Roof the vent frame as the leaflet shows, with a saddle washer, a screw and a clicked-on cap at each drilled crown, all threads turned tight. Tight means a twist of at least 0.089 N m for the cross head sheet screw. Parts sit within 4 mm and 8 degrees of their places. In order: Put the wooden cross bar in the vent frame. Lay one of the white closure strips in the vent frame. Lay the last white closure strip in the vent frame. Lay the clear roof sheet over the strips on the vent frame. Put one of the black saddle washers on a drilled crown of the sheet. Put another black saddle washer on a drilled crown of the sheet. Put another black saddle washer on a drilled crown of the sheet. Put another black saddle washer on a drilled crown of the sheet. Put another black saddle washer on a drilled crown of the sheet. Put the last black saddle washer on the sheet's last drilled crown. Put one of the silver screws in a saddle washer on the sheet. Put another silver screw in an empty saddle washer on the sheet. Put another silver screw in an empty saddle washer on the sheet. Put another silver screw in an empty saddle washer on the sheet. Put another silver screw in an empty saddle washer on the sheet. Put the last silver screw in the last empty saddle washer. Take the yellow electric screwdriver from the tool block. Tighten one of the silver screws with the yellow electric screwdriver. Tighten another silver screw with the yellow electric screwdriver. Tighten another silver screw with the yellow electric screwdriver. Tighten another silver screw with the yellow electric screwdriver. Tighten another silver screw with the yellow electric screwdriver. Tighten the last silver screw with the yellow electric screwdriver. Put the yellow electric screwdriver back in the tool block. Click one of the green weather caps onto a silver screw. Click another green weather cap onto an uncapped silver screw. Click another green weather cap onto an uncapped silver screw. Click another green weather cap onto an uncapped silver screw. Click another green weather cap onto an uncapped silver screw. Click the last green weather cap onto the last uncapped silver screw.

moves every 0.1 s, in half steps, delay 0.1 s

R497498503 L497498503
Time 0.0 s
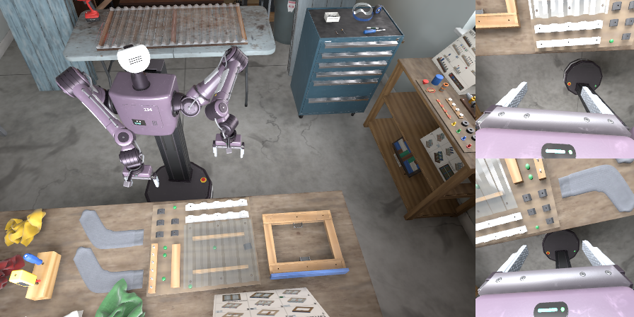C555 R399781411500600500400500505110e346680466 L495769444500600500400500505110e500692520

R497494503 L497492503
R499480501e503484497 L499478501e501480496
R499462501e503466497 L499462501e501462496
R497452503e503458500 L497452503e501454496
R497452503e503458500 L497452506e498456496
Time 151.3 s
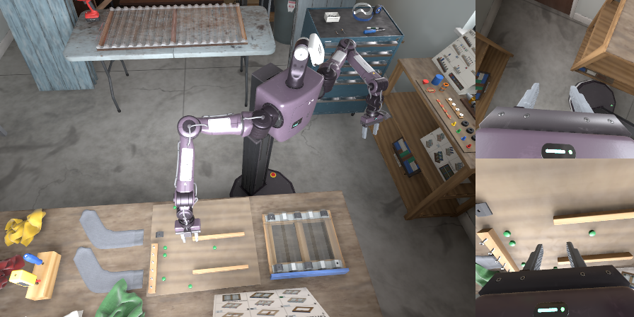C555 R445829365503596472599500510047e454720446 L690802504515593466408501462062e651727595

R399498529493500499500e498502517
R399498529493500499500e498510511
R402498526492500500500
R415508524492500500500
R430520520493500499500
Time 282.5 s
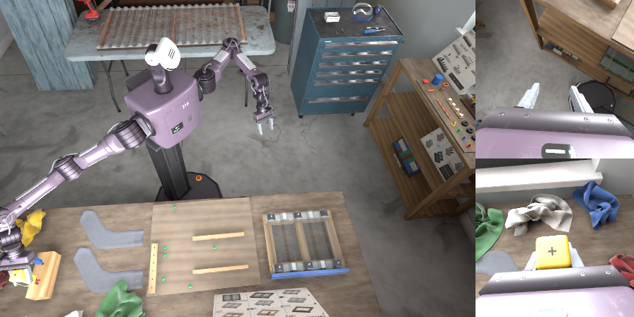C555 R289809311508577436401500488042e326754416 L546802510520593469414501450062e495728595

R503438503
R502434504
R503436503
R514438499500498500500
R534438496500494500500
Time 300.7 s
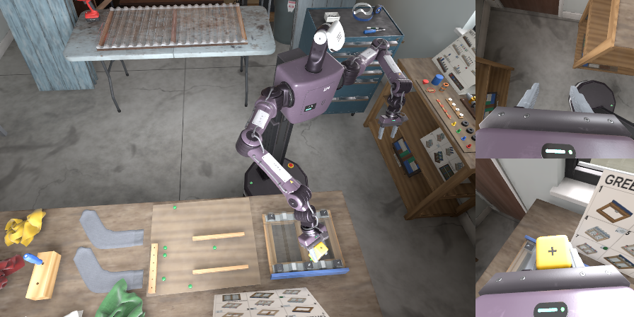C555 R591790334538576447418500442042e515721427 L713802501506593463401501487062e697728600

hold
hold
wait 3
R496498502
hold
hold
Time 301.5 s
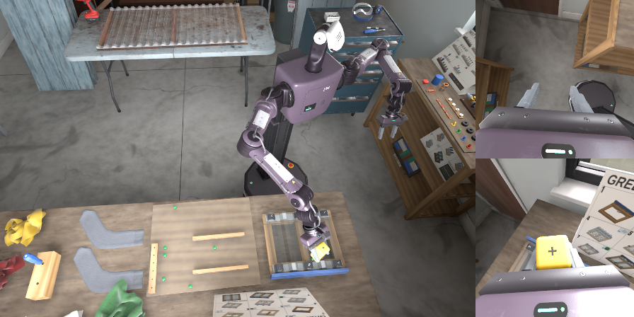C555 R592790334537576447418500443042e516721426 L712802501506593463401501487062e697728600

hold
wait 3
R499504504
R499512504
R499516504
R497514503
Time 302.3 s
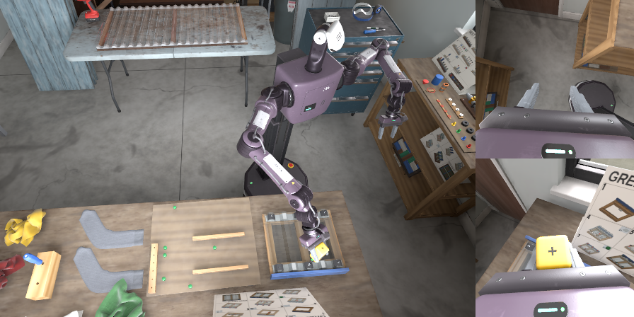C555 R592793334537576447418500443042e516722426 L712802501506593463401501487062e697728600

R497512503
R497510503
R497510503
R497514503
R499516501
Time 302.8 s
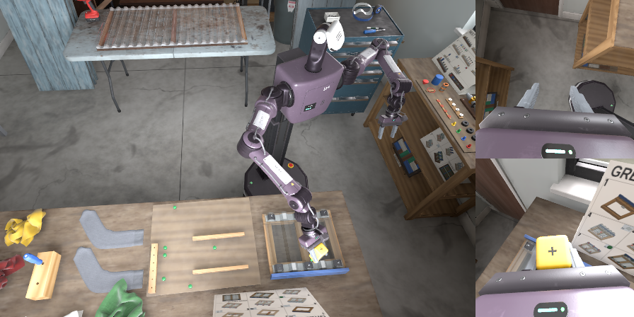C555 R591795334537576446418500443042e517723426 L712802502506593463401501487062e697728600

hold
hold
hold
R496516502
hold
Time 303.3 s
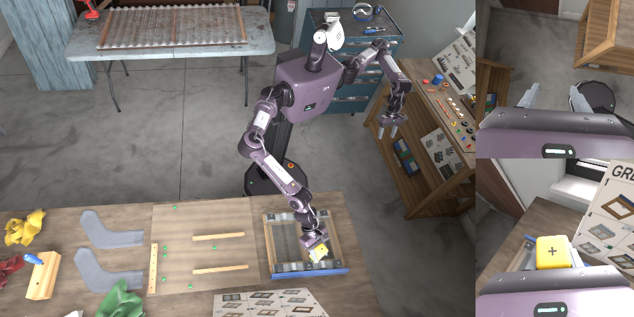C555 R592795334537576446418500443042e517723426 L713802501506593463401501487062e698728599

R496516502
hold
hold
R497516503
R497516503
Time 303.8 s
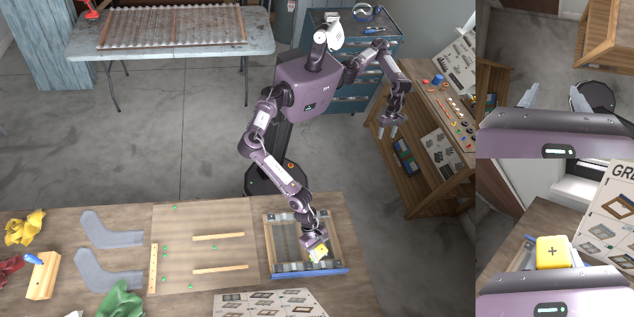C555 R592796334537576446418500443042e517723426 L713802501506593463401501487062e698728599

R496516502
R496516502
hold
hold
R496516502
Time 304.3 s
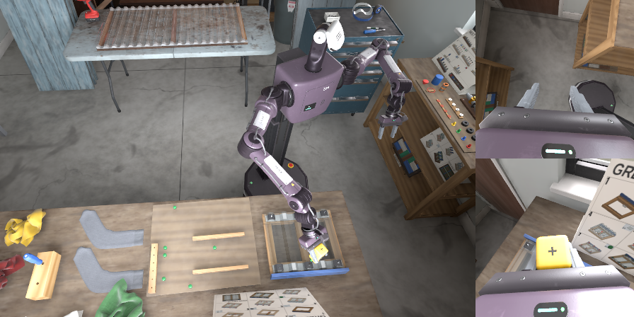C555 R592796334537576446418500443042e517724426 L713802501506593463401501487062e698728599

hold
hold
R499514501
hold
R497514503
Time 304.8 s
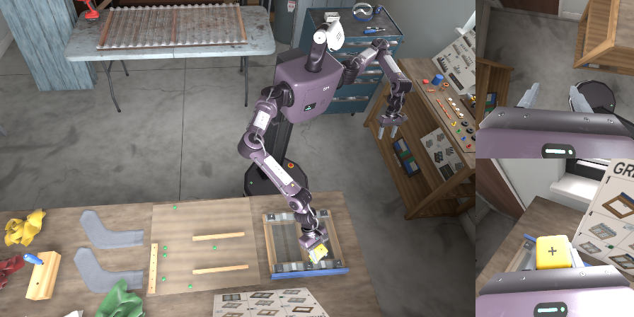C555 R592797334537576446418500443042e517724426 L712802501506593463401501487062e698728599

hold
hold
R496512502
R496512502
hold
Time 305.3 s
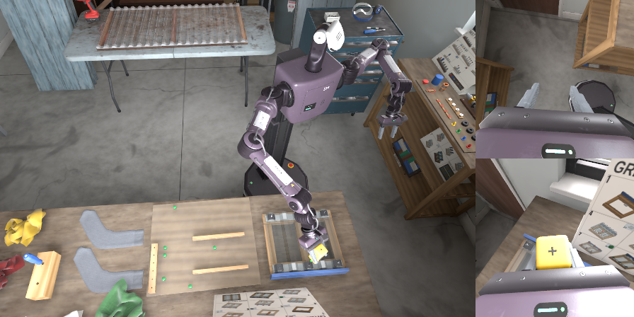C555 R592797334537576446418500443042e517724426 L713802501506593463401501487062e698728599

R499512501
hold
R497512503
hold
hold
hold
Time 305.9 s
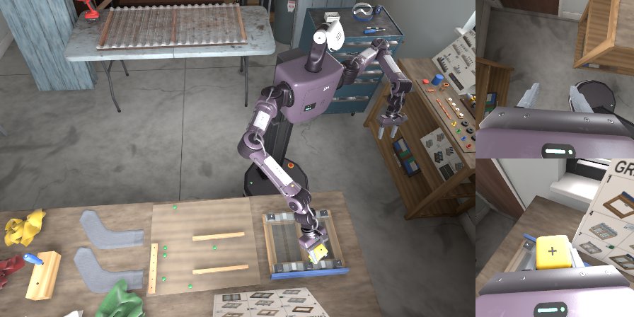C555 R592797334537576446418500443042e517724426 L712802501506593463401501487062e698728599

hold
R496514502
hold
hold
hold
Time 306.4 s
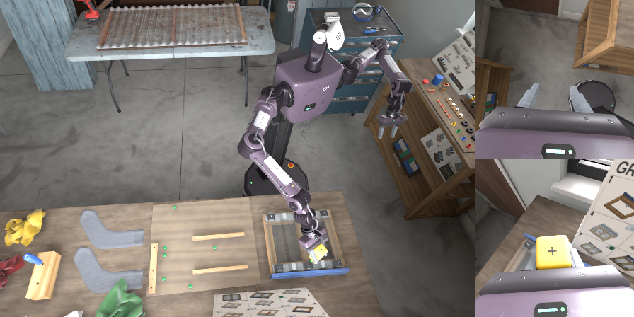C555 R592797334538576447419500441042e517724426 L713802502506593463401501487062e698728599

R496508502
R496502502501504499500
R496500502501498499500
R497496503501492499500
R499492504501492499500
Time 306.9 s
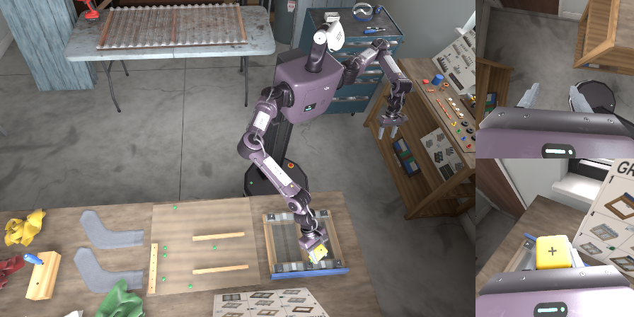C555 R592797334539576448420500440042e517724426 L713802501506593463401501487062e698728600

R499488504500496500500
R499482504500498500500
R500476503
R506466503
R516462504e514480497
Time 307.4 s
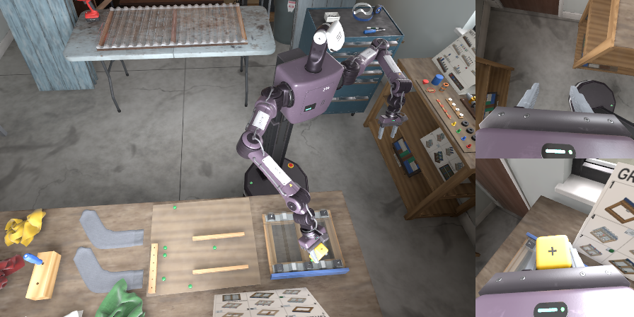C555 R592794334541576449422501437042e516723426 L712802501506593463401501487062e697728600

R547474505500502500500
R578490507500506500500
R595498509499506501500
R597498511497506500500
R588498511499506499500e577502487
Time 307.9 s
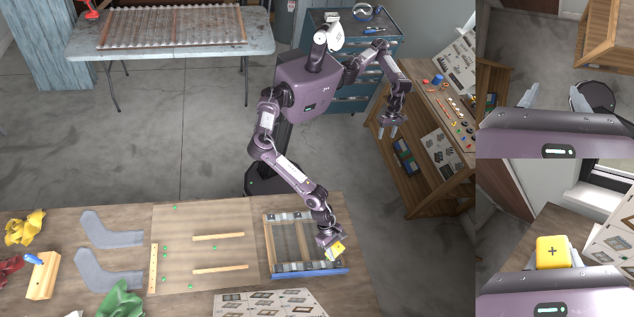C555 R610790335539576448420500440042e527721423 L713802501506593463401501487062e697728600

R575498510e577500490
R553496508500502500500
R530498506500502500500
R511496502499502499500
hold
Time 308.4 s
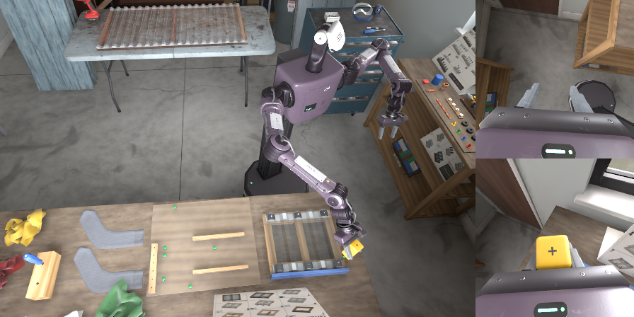C555 R626791337537576447418500443042e542722421 L713802501506593463401501487062e697728600

hold
hold
hold
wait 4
R494506503
R494514503
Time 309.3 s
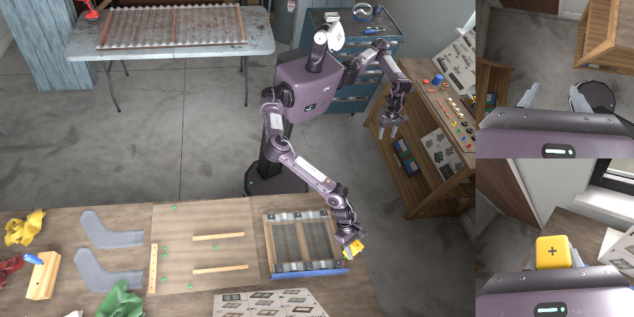C555 R626790337538575446418500443042e543722421 L713802501506593463401501487062e697728600

R496516502
R496514502
R497514503
R497512503
R497510503
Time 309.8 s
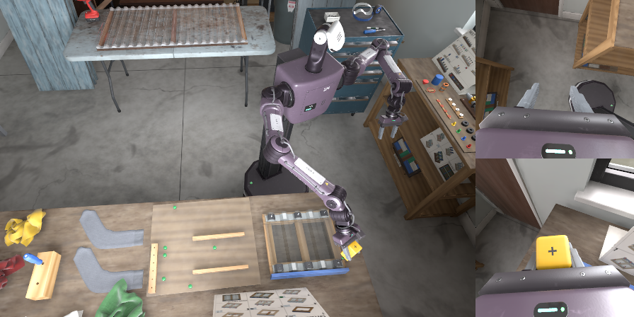C555 R626795337537576446418500443042e543724421 L713802501506593463401501487062e697728600

R499514501
hold
R497516500
hold
hold
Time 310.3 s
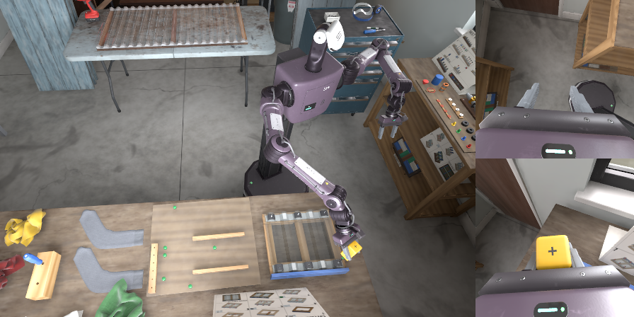C555 R626795337537576446418500443042e544724421 L713802502506593463401501487062e698728599

hold
R497516500
hold
R497516503
hold
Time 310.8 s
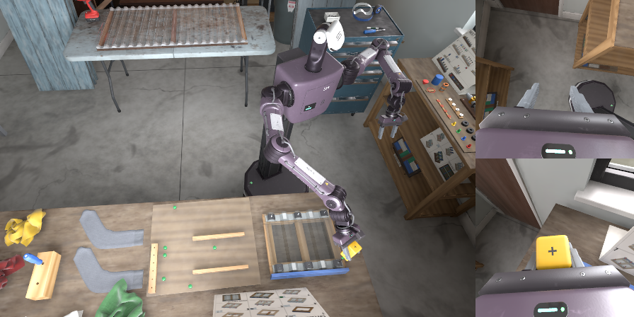C555 R626796337537576446418500443042e544725421 L713802502506593463401501487062e698728599

R497516500
R497516500
hold
hold
R497516503
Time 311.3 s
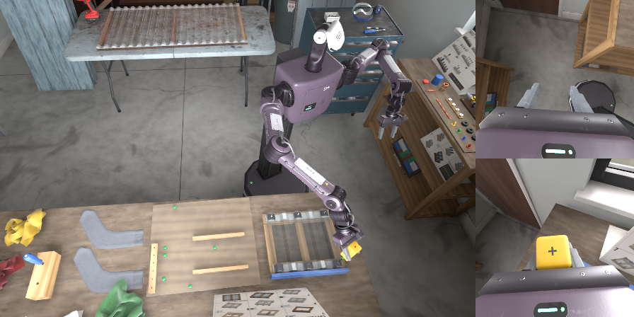C555 R626796337537576446418500443042e544725421 L713802502506593463401501487062e698728599

hold
R497516500
R497516500
hold
hold
